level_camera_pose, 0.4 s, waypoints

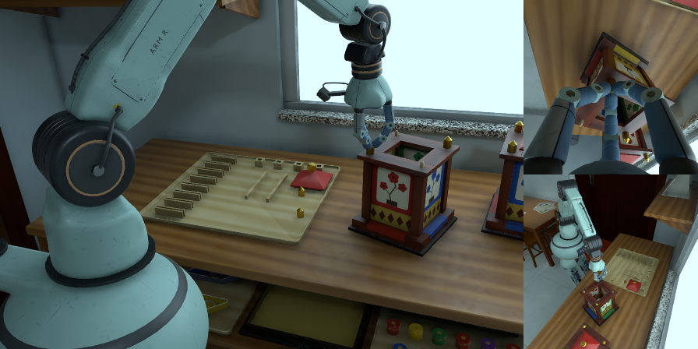R 204 439 1006, 8 100 4, 63 -8 77, 4, tips 0 -8 145, 9 6 146, -9 6 146. Base. Camera 660, -3 45 89, 100 6 0
R551610501508600504563492577004t500500500i500500500m500500500 B500500500

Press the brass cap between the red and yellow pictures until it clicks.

R551613501507600503564493577000t500503499i496496498m504497498
